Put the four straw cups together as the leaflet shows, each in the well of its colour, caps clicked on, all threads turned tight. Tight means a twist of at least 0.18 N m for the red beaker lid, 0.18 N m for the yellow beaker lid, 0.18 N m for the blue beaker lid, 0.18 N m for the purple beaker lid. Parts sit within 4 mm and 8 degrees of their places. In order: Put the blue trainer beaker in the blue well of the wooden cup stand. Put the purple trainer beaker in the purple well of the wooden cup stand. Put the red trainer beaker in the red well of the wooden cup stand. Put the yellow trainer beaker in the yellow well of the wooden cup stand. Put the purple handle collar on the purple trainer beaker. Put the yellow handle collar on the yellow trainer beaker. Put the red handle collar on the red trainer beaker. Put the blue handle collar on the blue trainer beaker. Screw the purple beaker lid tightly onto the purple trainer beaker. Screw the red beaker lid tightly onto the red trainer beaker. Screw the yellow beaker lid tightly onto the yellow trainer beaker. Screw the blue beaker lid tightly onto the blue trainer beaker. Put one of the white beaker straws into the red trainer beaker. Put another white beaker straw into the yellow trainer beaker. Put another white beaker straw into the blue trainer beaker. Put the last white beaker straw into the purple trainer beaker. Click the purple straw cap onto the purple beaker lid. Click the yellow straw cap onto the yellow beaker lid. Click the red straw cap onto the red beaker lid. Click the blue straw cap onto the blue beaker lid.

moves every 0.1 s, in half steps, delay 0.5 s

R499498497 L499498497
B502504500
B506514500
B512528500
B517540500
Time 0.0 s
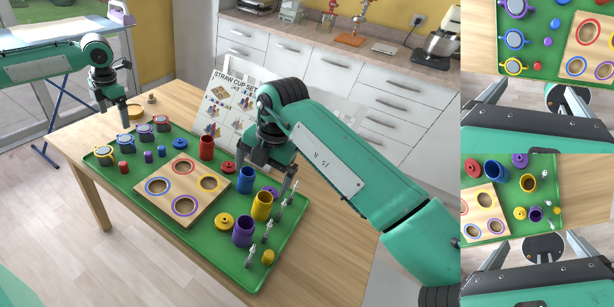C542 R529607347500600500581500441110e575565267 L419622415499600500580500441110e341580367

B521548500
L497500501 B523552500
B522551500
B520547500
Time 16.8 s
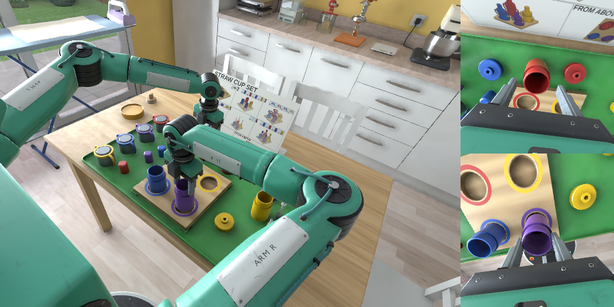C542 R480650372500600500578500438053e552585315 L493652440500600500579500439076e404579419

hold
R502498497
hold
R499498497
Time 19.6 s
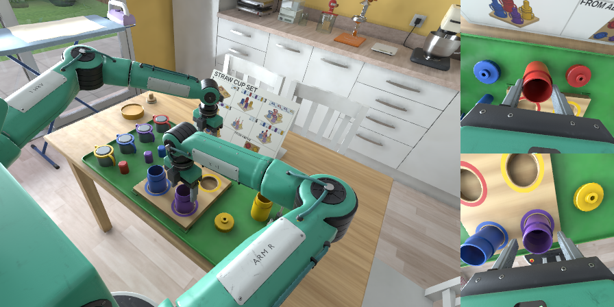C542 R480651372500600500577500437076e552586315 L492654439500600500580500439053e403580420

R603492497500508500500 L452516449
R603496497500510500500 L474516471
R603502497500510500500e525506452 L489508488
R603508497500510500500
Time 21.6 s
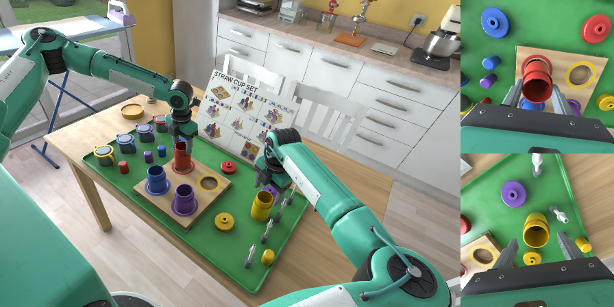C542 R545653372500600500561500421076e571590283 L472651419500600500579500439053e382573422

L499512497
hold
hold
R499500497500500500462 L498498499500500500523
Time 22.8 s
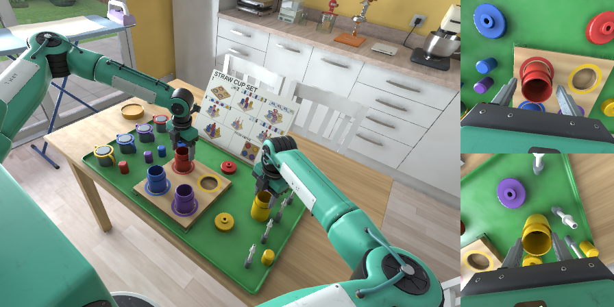C542 R544658372500600499561500421053e571592284 L473657419500600500579500439076e383575422

R411470551 L447462547500534500500
R410478553 L436482556500536500506
R408484551e454488575 L433494561500536500500e442514500
R409488550503500499500 L434502559502534501500e446512498
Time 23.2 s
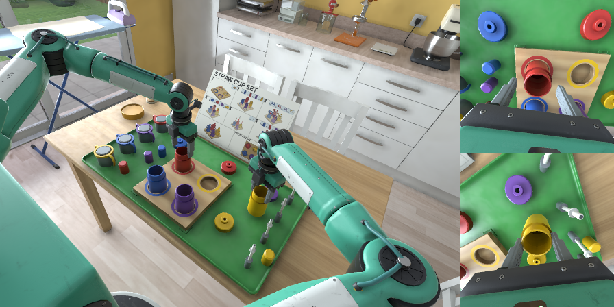C542 R535651378500600499561500421053e568589289 L470648421500600500569500428076e380572422

R416494547 L433506556502534501500e449518497
R426502542 L433512556500534500500e452520497
R443512532 L435516558500534500500
R461518519 L437518559502534501500
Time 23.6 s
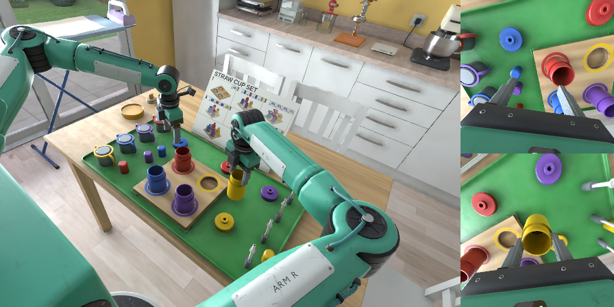C542 R515647389500600499561499421053e559586306 L456644434500600500547499412082e366573422

R483512508 L437522554502534501500
R496502499 L440528554503534499500
L446532548503532499500e478518497
L451536542502530501500
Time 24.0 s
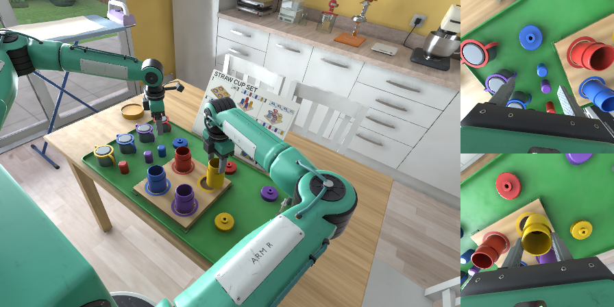C542 R500649398500600500561500421053e549586318 L441648447500600499522499403082e354578421

L468534527500524500500
L483532515500516500500
L492518504502510501500
hold
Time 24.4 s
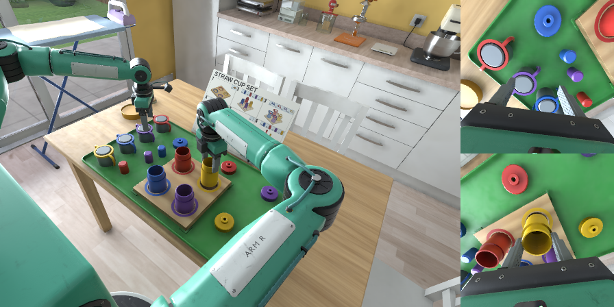C542 R498650399500600500561500421053e548587320 L429654458500600500500500400082e346583419

hold
hold
hold
hold
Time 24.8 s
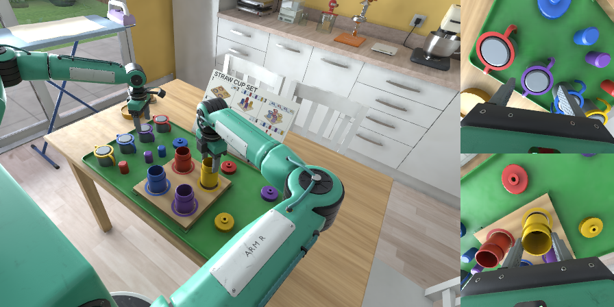C542 R498650399500600500561500421053e548587320 L424661462500600500485500401082e344586419

L502496497
hold
L502496497
hold
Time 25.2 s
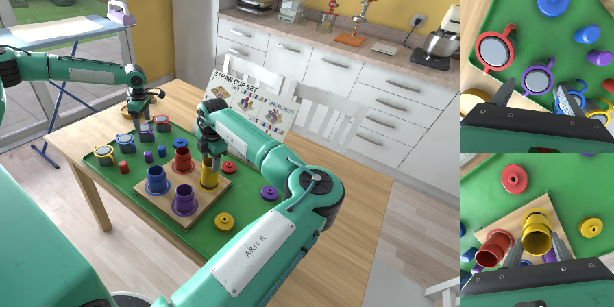C542 R498650399500600500561500421053e548587320 L424661462500600500486500401082e344586419

hold
hold
R501504498 L501516498
R501510498 L502532497
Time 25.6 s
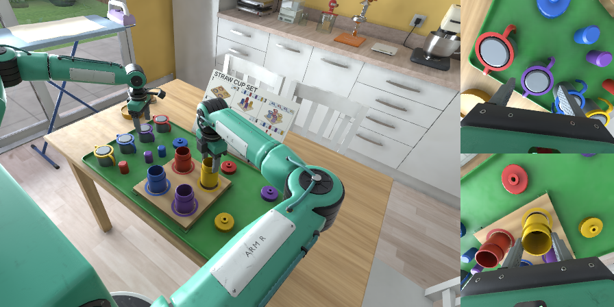C542 R498650399500600500561500421053e548587320 L424661462500600500486500401082e344586419

R499520497 L499530497
R501524496 L499516497
R501522496
R501514498
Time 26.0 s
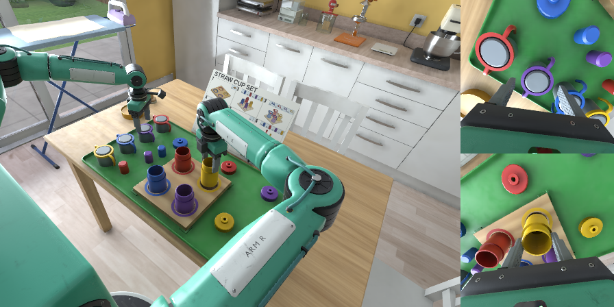C542 R498650399500600500561500421053e548587320 L425662462500600500486500401082e344587419

R499508497
hold
hold
R499500497499500502523 L499498497500500500470
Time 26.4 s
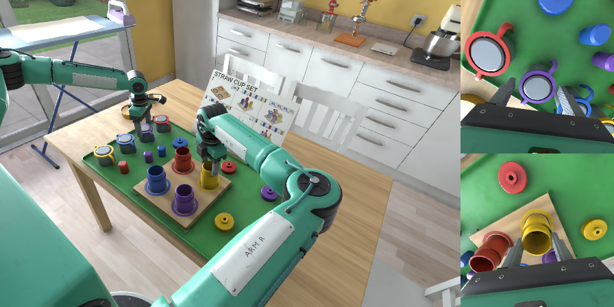C542 R498656399500600500561500421053e548590320 L425667462500600500486500401082e345588420

hold
R499500497500500500500
hold
R501484498500502500500 L501484498
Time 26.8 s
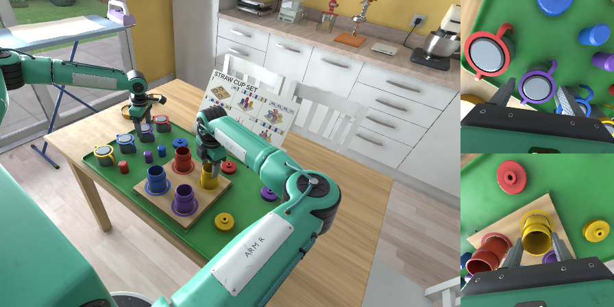C542 R498657399500600500561500421053e548591320 L425667462500600500486500401082e345588420

R501460498500506500500 L501460498e501486498
R512440496500512500500 L504432491e498476496
R534428492500516500500 L509410479e499468494
R562442491502518501500 L522408464e503466495
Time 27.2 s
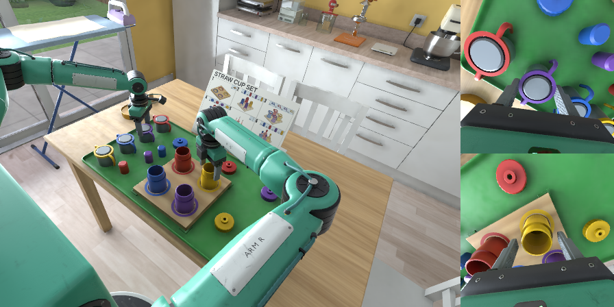C542 R498657399500600500561500421076e548591321 L425667462500600500486500401067e345588420

R583478491500518500500 L536420442e511470498
R596508490500520500464 L546434427e517470499
R597524488500520500500 L549446420e525474502
R594534488500518500500 L549456415e529474503
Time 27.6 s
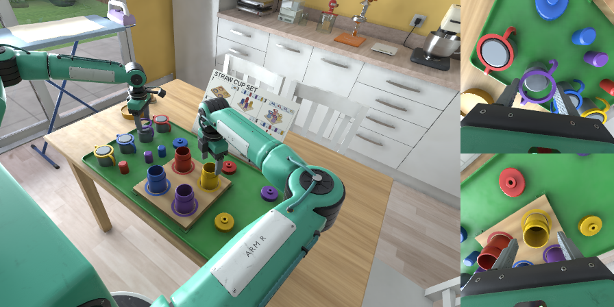C542 R502645398500600500555500416076e549585318 L425654460500600500486500401067e343583419

R590540491501518498500 L552462412e535474504
R587546488501518498500 L552466412e543474504
R584550489500518500500 L553470410e545474504
R582552490500518500500 L554474409e553476504
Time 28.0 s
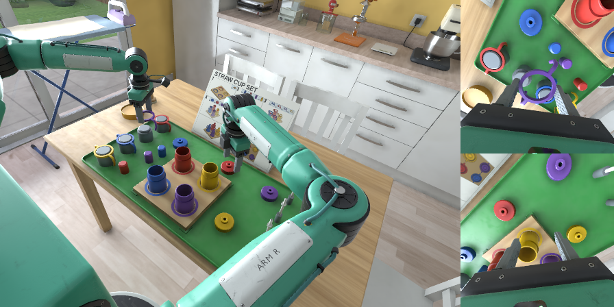C542 R524646397499600500540500408040e556586310 L436638444500600501486501401067e346577418

R573552491501516498500 L556478410e558474503
R558548493501514498500 L554484409e564476502
R538542494500512500500 L555488407e569478501
R519528496 L555492407e573480498
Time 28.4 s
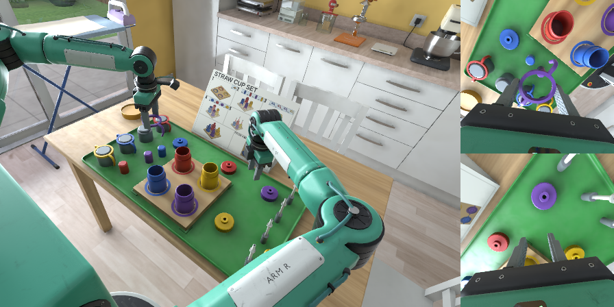C542 R541656395499600500528500404040e561591304 L447632427500600500486500401067e354570419

R507510497501502498500 L555498407e577480496
L554504409e582484492
L554514409e586488490
L552528412e586498490
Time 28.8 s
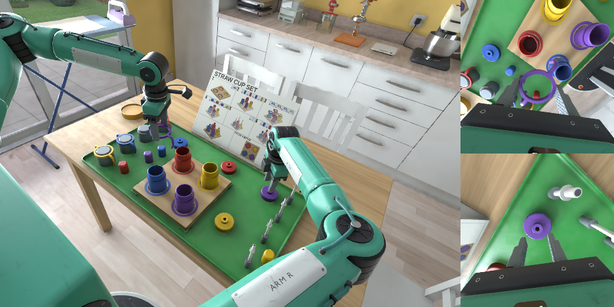C542 R554667394499600500517500402040e562597302 L459628407500600501486501401067e367564419

L549544420e586508490
L537560438498500499500e574522494
L519574465e550534500
L506574487e530538506
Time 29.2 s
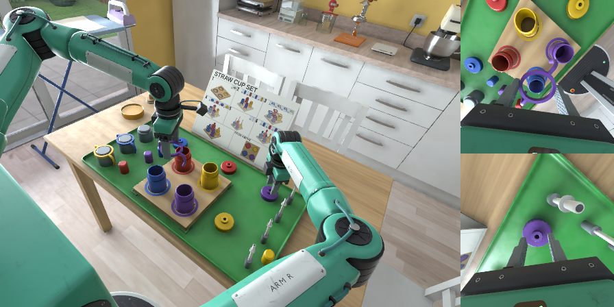C542 R555668394500600500516500401040e563598302 L472629387500600501486501401067e385560417

L501560496
L498536499
L497516498
hold
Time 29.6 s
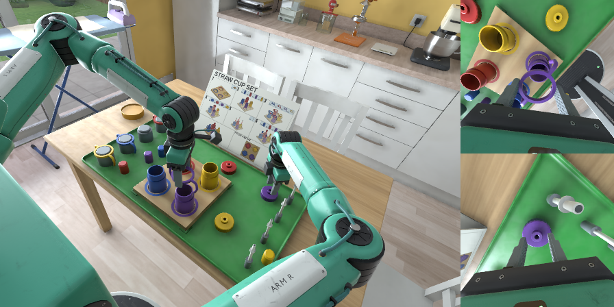C542 R555668394500600500517500401040e563598302 L480643374500600500486500401067e401563416

L498498499
hold
R498500499
hold
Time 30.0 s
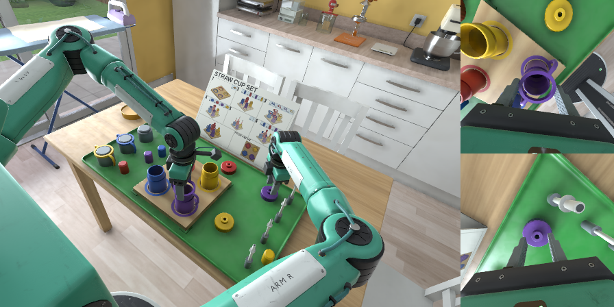C542 R555668394500600500517500401040e563598302 L480652373500600500486500401067e404568417

L497498501
R497498501
hold
L497500498
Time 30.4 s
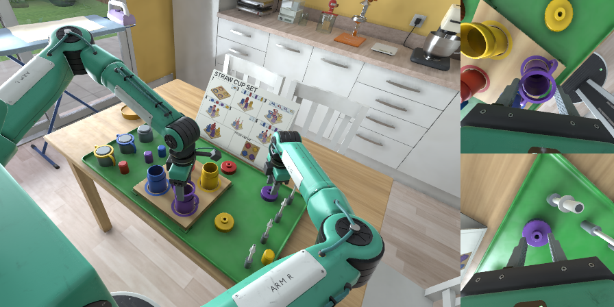C542 R555668394500600500517500401040e563598302 L481652373500600500486500401067e404568417

hold
L498500499501500503500
L502504501503500517500
L504508501504500527500
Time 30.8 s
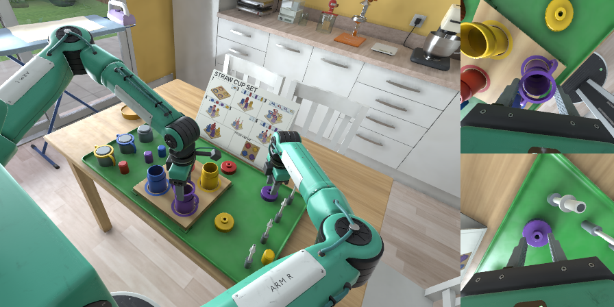C542 R555669394500600500517500401040e562598302 L480652373500600500486500401067e403568417

R499500497 L503506499503500521500
L497500498
L488496499
L484500502501500496500
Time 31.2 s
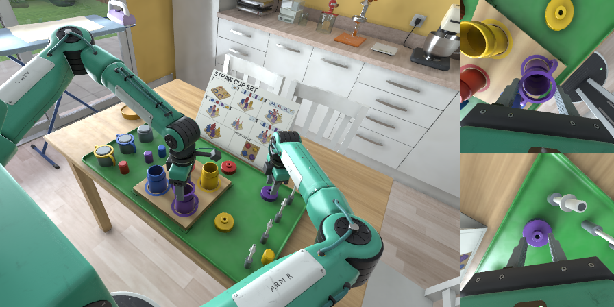C542 R555668394500600500517500401040e562598302 L480653374495600501486500401067e406568416

L494524501499500483500
L506542499496500473500e469526520
L504530498496500481500
L501508498498500492500
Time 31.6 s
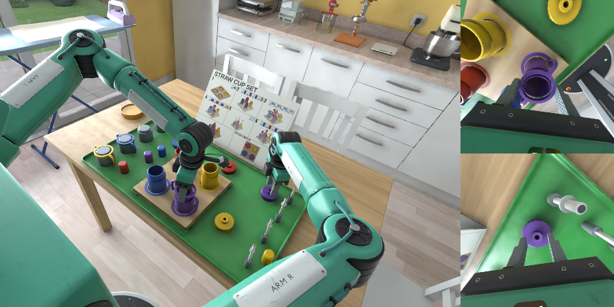C542 R555669394500600500517500401040e563598302 L480653373485599502486500401067e411568414

hold
hold
hold
hold
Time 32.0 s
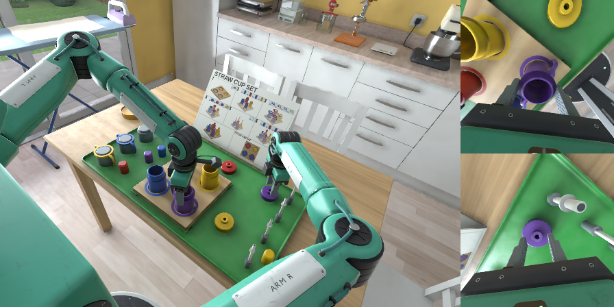C542 R555669394500600500517500401040e563598302 L480659374499600500486500401067e406571417

L498502499500500500515
hold
hold
hold
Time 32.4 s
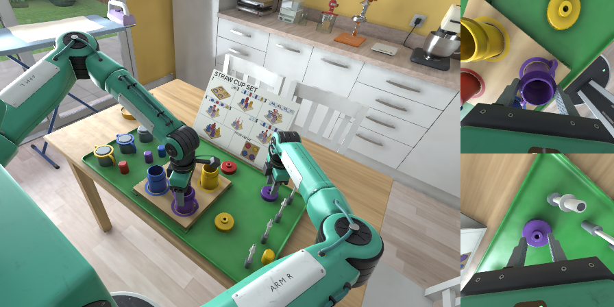C542 R555669394500600500517500401040e562598302 L480659374500600500486500401067e405572417

L497484498
L498460499
L492434502
L479416510e458460498
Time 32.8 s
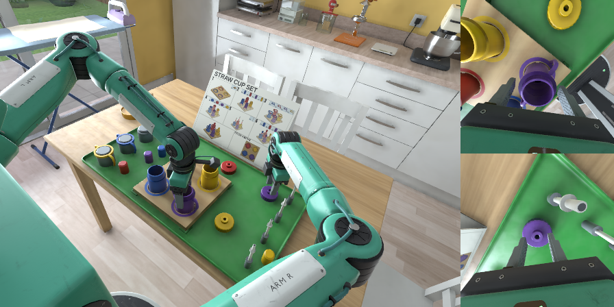C542 R555669394500600500517500401040e562598302 L480660374500600500486500401082e405572417

L457422524e436464503
L431446538e411482510
L415470549e395498514
L407486553e388510512
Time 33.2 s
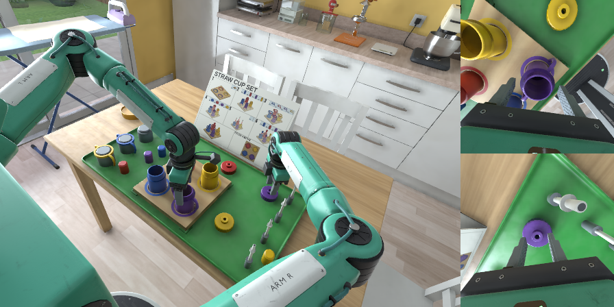C542 R555669394500600500517500401040e563598302 L480652374500600500486500401082e402568417

L407498553e389520508
L406504555e388526502
L407510553e390530496
L410514553e391532490
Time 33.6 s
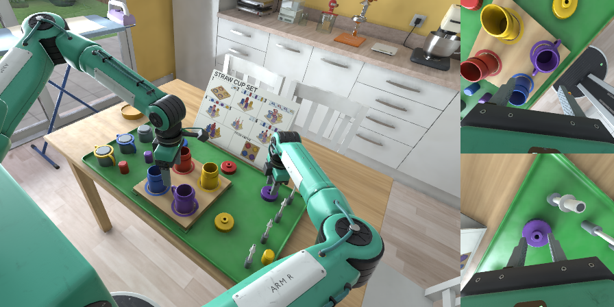C542 R555669394500600500517500401040e563598302 L466639382500600500486500401082e383563418

L410516553
L410518553
L411522551
L411526551e410546466
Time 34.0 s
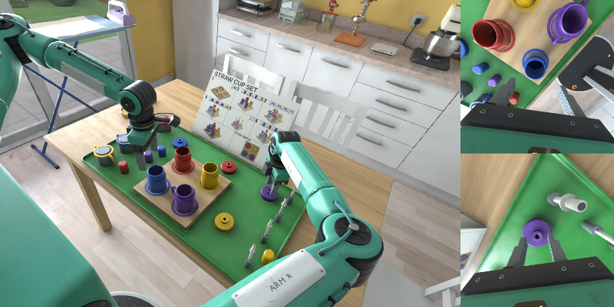C542 R555669394500600500517500401040e562598302 L446640394501600500486500401082e357568419

L413530550e415544462
L413532550e418544457
L417536548
L428540543
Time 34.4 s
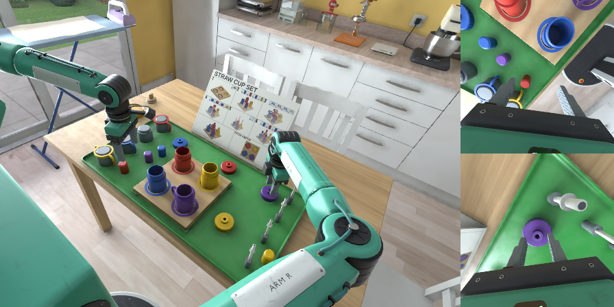C542 R555669394500600500517500401040e562598302 L423645407500600499486500401082e333578413

L442540533
L461538522
L481526511
L494510501
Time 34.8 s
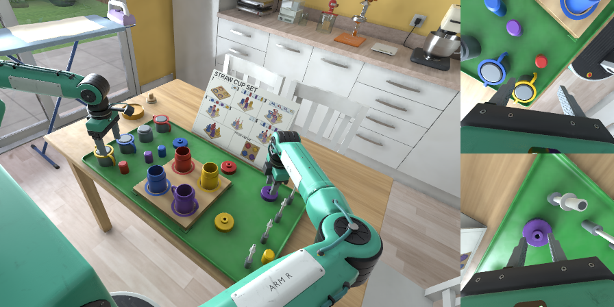C542 R555669394500600500517500401040e562598302 L404654418500600499486499401082e314588403

L499500497
hold
hold
hold
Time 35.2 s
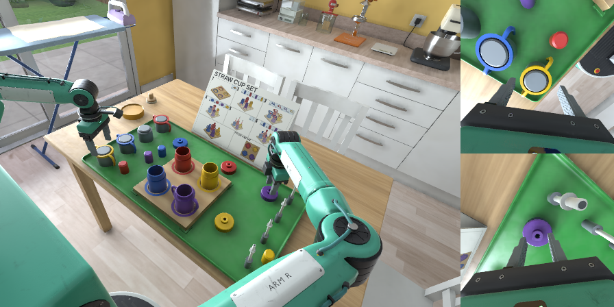C542 R555669394500600500517500401040e562598302 L397661423500600499486499401082e308594398

hold
L502498497
hold
hold
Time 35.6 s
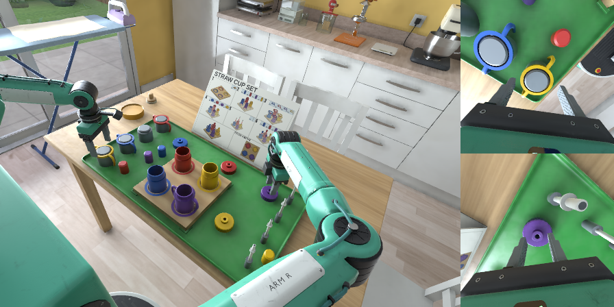C542 R555669394500600500517500401040e562598302 L396661422500600500486500401082e308594398

hold
L504514498
L506530499
L504526498
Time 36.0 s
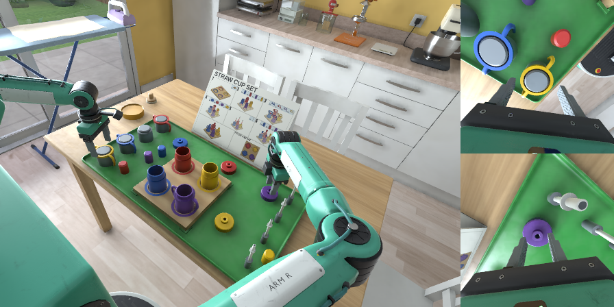C542 R555669394500600500517500401040e562598302 L397661422500600500486500401082e308594398

L501514498
L499504497
hold
hold
